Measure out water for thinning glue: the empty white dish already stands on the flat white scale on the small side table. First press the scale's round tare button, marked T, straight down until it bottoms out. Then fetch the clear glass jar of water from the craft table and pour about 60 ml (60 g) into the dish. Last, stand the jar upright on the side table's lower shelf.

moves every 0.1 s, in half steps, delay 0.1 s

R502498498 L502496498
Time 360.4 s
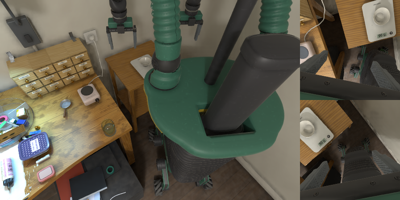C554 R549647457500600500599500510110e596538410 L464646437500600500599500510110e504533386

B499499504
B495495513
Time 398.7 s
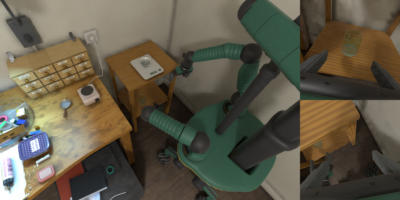C554 R554732462491596526595500532110e616627406 L498811452455550574585500552110e498710373

hold
hold
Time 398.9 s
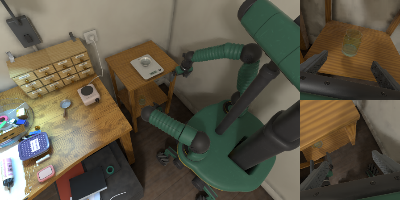C554 R554732462491596526595500532110e616627406 L498811452455550574585500552110e498710373

hold
hold
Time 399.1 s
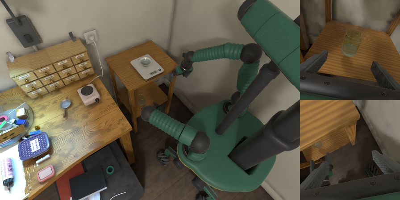C554 R554732462491596526595500532110e616627406 L498811452455550574585500552110e498710373

hold
hold
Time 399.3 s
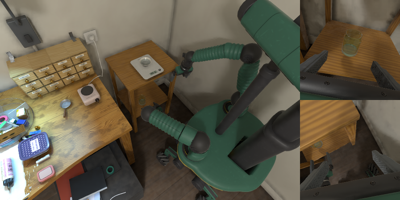C554 R554732462491596526595500532110e616627406 L498811452455550574585500552110e498710373

hold
hold
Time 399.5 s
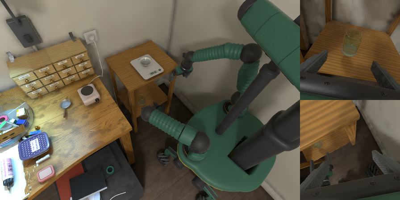C554 R554732462491596526595500532110e616627406 L498811452455550574585500552110e498710373

hold
hold
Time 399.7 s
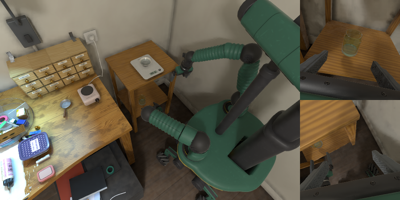C554 R554732462491596526595500532110e616627406 L498811452455550574585500552110e498710373

hold
hold
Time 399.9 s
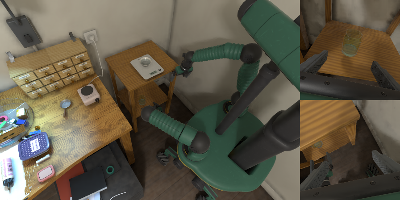C554 R554732462491596526595500532110e616627406 L498811452455550574585500552110e498710373

done
